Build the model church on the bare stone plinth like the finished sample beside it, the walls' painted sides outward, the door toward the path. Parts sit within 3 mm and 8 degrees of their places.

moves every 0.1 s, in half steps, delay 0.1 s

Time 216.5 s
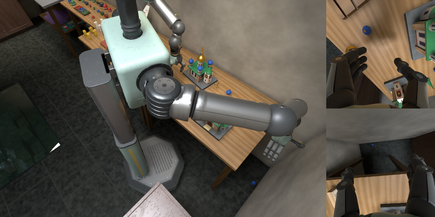C555 R637733352514598486427501432126t500424645i523574647m500574647r477574647e578619326 L507721487501600500599499517065t500542645i523459647m500459646r477459647e466613537

L428560544500464500500
L448568532500472500500e445530497
L463570521502478501500
L481554509502486501500
L493536501500492500500
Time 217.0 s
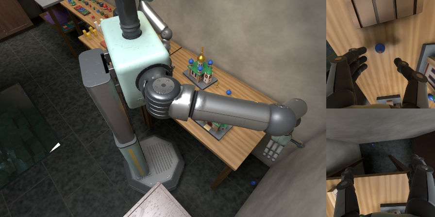C555 R637733352514598486427501432126t500424645i523574647m500574647r477574647e578619326 L489739497500600501589500546065t500542645i523459647m500459646r477459647e446621538

L498520499
L499510497
hold
L499500497
hold
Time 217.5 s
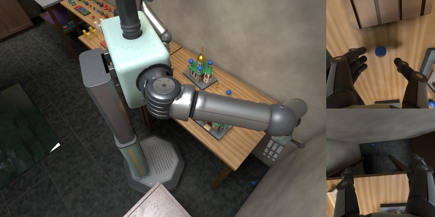C555 R637733352514598486427501432126t500424645i523574647m500574647r477574647e578619326 L489744497500600501588500548065t500542645i523459647m500459646r477459647e448623538

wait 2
L498498499
L498502499t500496500i500503500m500504500r500504500
L498510499500498500500t500493500i500507500m500507500r500507500
L498524499t500490500i500510500m500510500r500510500
L498540499t500488500i500512500m500511500r500511500
L498544499t500488500i500512500m500512500r500512500
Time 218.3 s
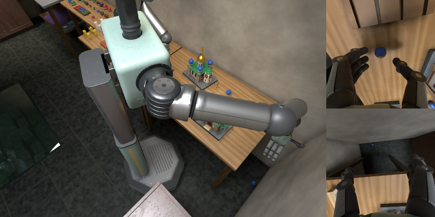C555 R637733352514598486427501432126t500424645i523574647m500574647r477574647e578619326 L489747497500600500587500549055t500537645i523465647m500465646r477465647e449625537

L498538499t500498500i500501500m500501500r500501500
L498528499t500495499i500503500m500502500r500503500
L498518499t500498500i500502500m500501500r500502500
L498510499t500495500i500505500m500505500r500505500
L497506497t500496500i500505500r500505500e496510498
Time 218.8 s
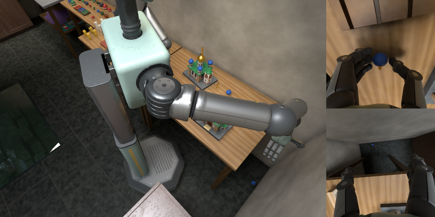C555 R637733352514598486427501432126t500424645i523574647m500574647r477574647e578619326 L489756498500600501587500549038t500528645i523473647m500472647r477473647e453630536

L498504499t500499500i500501500m500501500r500501500e494510498
Lt500496498i500501499m500502499r500501499
Lt500493498i500502499m500503499r500501499
hold
Lt500494499i500503500m500506499r500503500
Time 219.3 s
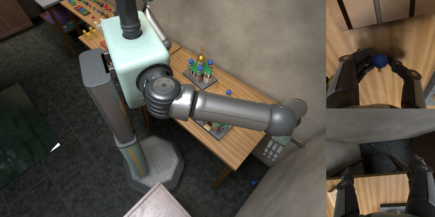C555 R637733352514598486427501432126t500424645i523574647m500574647r477574647e578619326 L489757498500600501587500549034t500525644i523477646m500474647r477477646e452631536

L499490497
L498476499i500502500m500508499
L504452495500504500500t500495499i500502500r500502500
L514424486500508500500m500509498
L529410471500512500500
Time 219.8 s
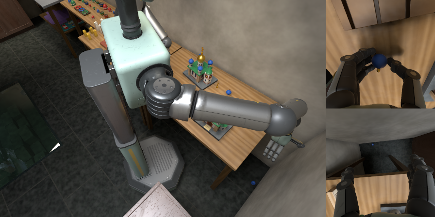C555 R637733352514598486427501432126t500424645i523574647m500574647r477574647e578619326 L489754497500600501587500549032t500523644i523480646m500473647r477480646e450629537

L544414456500516500500m500507498
L559426442500520500500t500497500m500506499
L570436436502520501500i500499500r500499500e609490489
L572448430502522501500t500498500e621492479
L576454426500524500500m500505499e622494466
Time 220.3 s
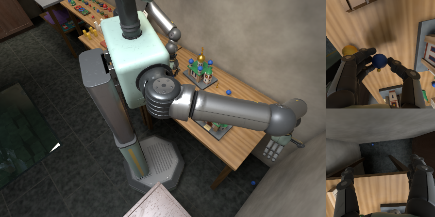C555 R637733352514598486427501432126t500424645i523574647m500574647r477574647e578619326 L503731485501600500594499534033t500524645i523481646m500473647r477481646e463624536

L576462426499524502500t500499499i500499500r500499500e620494457
L577468424500524500500i500499500m500504499r500499500e620488446
L578472422500524500500i500498500e619470439
L581474421500524500500t500497499i500499500m500506498e610468433
L582476423500526500500t500494499i500502500m500507498r500501500e595482427
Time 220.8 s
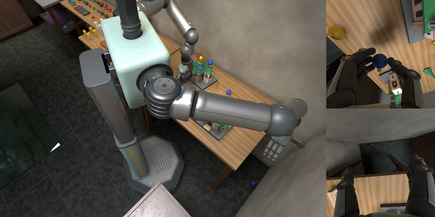C555 R637733352514598486427501432126t500424645i523574647m500574647r477574647e578619326 L525721465500600501599500512033t500525645i523480646m500474647r477479646e496620525

L579478425500526500500t500493499r500502500e582482428
L577478424498522499500m500507499e579464420
L577478424498522499500e572468415
L579478425501522498500t500496499m500506499e562478413
L579480425501520498500t500498499i500499500r500499500
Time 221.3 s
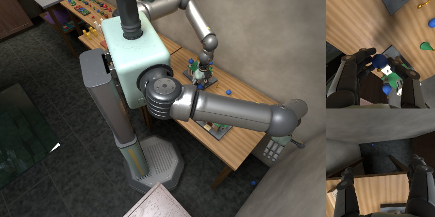C555 R638733352514598486427501432126t500424645i523574647m500574647r477574647e578619325 L548715444500600500599500489032t500523645i523481646m500474647r477481646e519612503

L575488429498516499500m500506498
L569500433498514499500t500499500m500505499r500498501
L551514450498512499500t500499500i500498500
L526524474
L508524492501502498500
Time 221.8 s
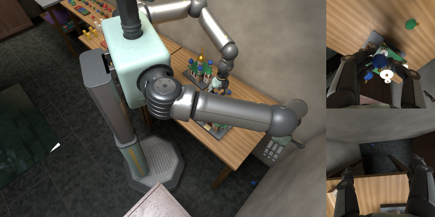C555 R638733352514598486427501432126t500424645i523574647m500574647r477574647e578619326 L567714427500600500597500475033t500524645i523481646m500474647r477480646e531612481

L500518500501502498500
L497508503
L497502503
hold
hold
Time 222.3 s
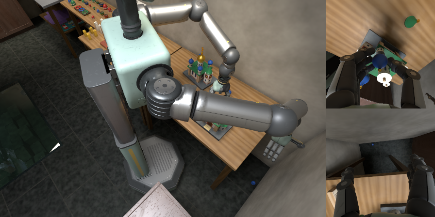C555 R638733352514598486427501432126t500424645i523574647m500574647r477574647e578619326 L569718425500600500596500472033t500525645i523479646m500474647r477479647e532614479

hold
hold
hold
L495498502
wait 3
L497502501
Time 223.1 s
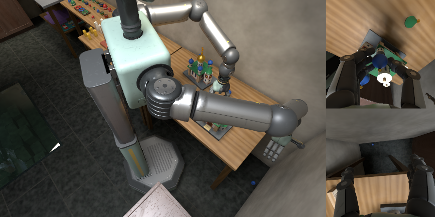C555 R638733352514598486427501432126t500424645i523574647m500574647r477574647e578619326 L569718425500600500596500473033t500525645i523479646m500474647r477479647e531614479

L497508501502500501500
L497510501
L497508501
L497508501
L497510501
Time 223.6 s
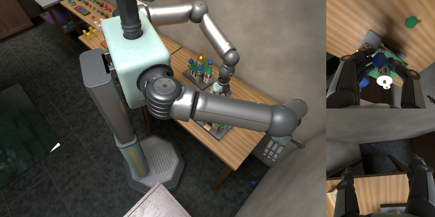C555 R638733352514598486427501432126t500424645i523574647m500574647r477574647e578619326 L569721425500600501596501473033t500525645i523479646m500474647r477479647e532616478

L497508501
L497506501
hold
hold
hold
Lt500499500m500502500
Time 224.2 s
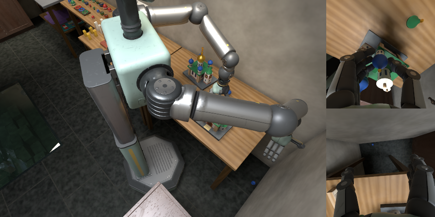C555 R638733352514598486427501432126t500424645i523574647m500574647r477574647e578619326 L569723425500600501596501472033t500525645i523479646m500475647r477479647e532617477

Lt500499500m500500501
Lt500501500i500499500m500499500r500499500
hold
Lt500502500i500498500m500499499r500498500
Lt500502500i500498500m500498500r500498500
Lt500505500i500494500m500495500r500494500
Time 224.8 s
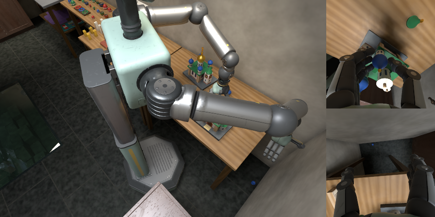C555 R638733352514598486427501432126t500424645i523574647m500574647r477574647e578619326 L569723425500600501596501473036t500526645i523478646m500473647r477478647e532617477

Lt500508500i500491501m500492500r500490500
Li500491501m500494500
Lm500497500
Li500497500
L497496501m500501500
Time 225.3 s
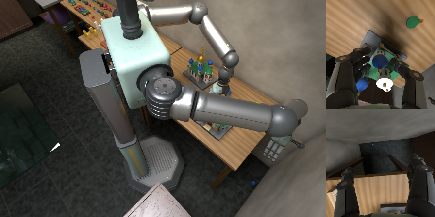C555 R638733352514598486427501432126t500424645i523574647m500574647r477574647e578619326 L569723425500600501596501473049t500533645i523468647m500467647r477468647e532617477

L497484501t500504500i500496500m500498500r500496500
L497470501500498500500t500507500i500493500m500494500r500493500
L498448504500490500500t500508500i500492500m500493500r500492500
Re502504510 L502432510498478499500e497452512
L515434526497464501500e495448517
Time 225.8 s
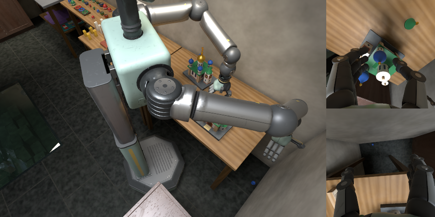C555 R638733352514598486427501432126t500424645i523574647m500574647r477574647e578619326 L569716425500600501597501476058t500539645i523463647m500463647r477463647e532613479

L529448545497450503500e492468520
L544476562495436502500e490496530
L554502572494424500500
L555522575494418498500
L552532572494416498500
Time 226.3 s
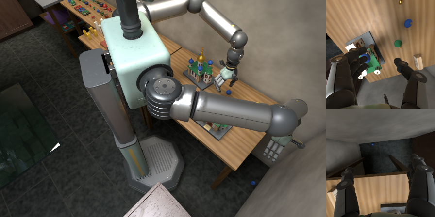C555 R638733352514598486427501432126t500424645i523574647m500574647r477574647e578619326 L579707438500600497596501527064t500542645i523460647m500460647r477460647e529608486

L548538566495416496500
L546542562495416496500
L546548562496416494500
L544556562496416494500
L542566556497418492500
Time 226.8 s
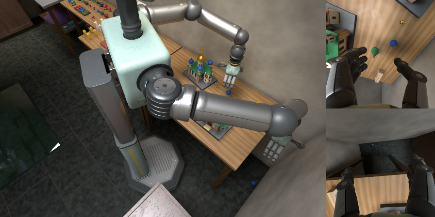C555 R638733352514598486427501432126t500424645i523574647m500574647r477574647e578619325 L595719457507600494541502591064t500542645i523460647m500460647r477460647e526620490

L536574550499422493500
L525576534500434496500
L515572521500450496500
L507552509500468496500
L498532504502482496500
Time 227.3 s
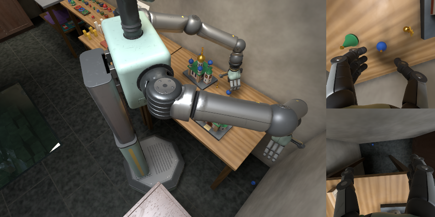C555 R638733352514598486427501432126t500424645i523574647m500574647r477574647e578619325 L603739468513599500481503598064t500542645i523460647m500460647r477460647e526635482

L497516501
L496510500501498498500
L496502500
hold
hold
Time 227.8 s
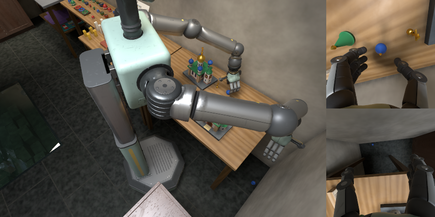C555 R638733352514598486427501432126t500424645i523574647m500574647r477574647e578619325 L603743468515599501476503597064t500542645i523460647m500460647r477460647e526639479

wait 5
L494504500t500497500i500503500m500504500r500503500
L494516500t500493500i500507500m500507500r500507500
L494532500t500490500i500510500m500510500r500510500
L494544500t500488500i500512500m500512500r500512500
L494544500t500488500i500512500m500512500r500512500
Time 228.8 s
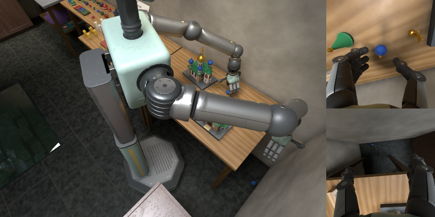C555 R638733352514598486427501432126t500424645i523574647m500574647r477574647e578619325 L603747468515599501476503597054t500537645i523465647m500465647r477465647e526641477

L496532500t500497499i500502499m500502499r500502499
L494522500t500493498i500504499m500504499r500504499e504522434
L492512499t500497500i500503500m500503500r500503500
L493504501t500499500i500501500m500501500r500501500
L491502501t500497500i500501500m500502500r500501500
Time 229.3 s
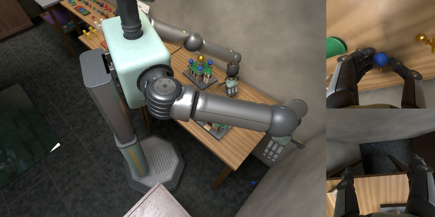C555 R638733352514598486427501432126t500424645i523574647m500574647r477574647e578619325 L603756468515599501476503597035t500527645i523474646m500474646r477474646e527647462

L491502501t500493498i500502499m500503499r500502499
hold
Lt500493498i500504499m500505499r500503499
Lm500507499
L490494502i500503500r500502500
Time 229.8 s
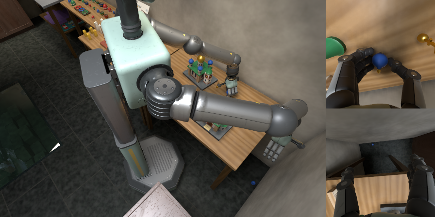C555 R638733352514598486427501432126t500424645i523574647m500574647r477574647e578619326 L603757468515599501476503597033t500524644i523476646m500474647r477477646e527648458

L493482501m500508498e504486532
L494466498e508472564
L494438493500502500500i500501500r500501500
L490416487500506500500t500495499r500501500
L484404470498508499500
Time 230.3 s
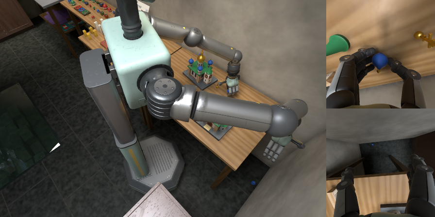C555 R638733352514598486427501432126t500424645i523574647m500574647r477574647e578619325 L603751467515599501476502597032t500524644i523479646m500475647r477479646e527643472

L478408450498510499500
L475412431500512500500
L473426419499512502500
L470438412499512502500e515468485
L467450406499512502500e517470475
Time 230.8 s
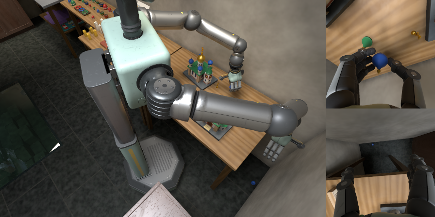C555 R637733352514598486427501432126t500424645i523574647m500574647r477574647e578619325 L599727453515599500485503599032t500524644i523480646m500475647r477480646e527630486

L466458406499512502500e518476466
L465462401500512500500e517488459
L465464401500512500500e517490453
L464468398499510502500
L468480404500508500500
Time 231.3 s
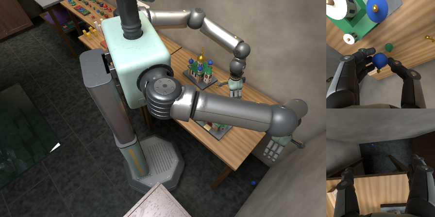C555 R638733352514598486427501432126t500424645i523574647m500574647r477574647e578619325 L591716427515599498497502600032t500524644i523480646m500475647r477480646e531624478

L470496416500508500500e512500444
L478512443e510492454
L489522474e506496470
L496520494
L496514498498502499500
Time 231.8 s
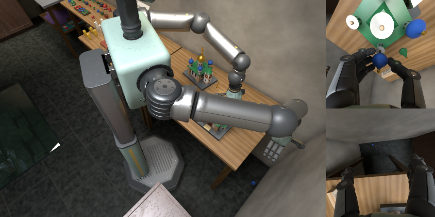C555 R638733351514598486427501432126t500424645i523574647m500574647r477574647e578619326 L586716408514599498502502600032t500524644i523480646m500475647r477480646e534623466

L497506503
hold
hold
L497502501497500501500
L497506501496500500500
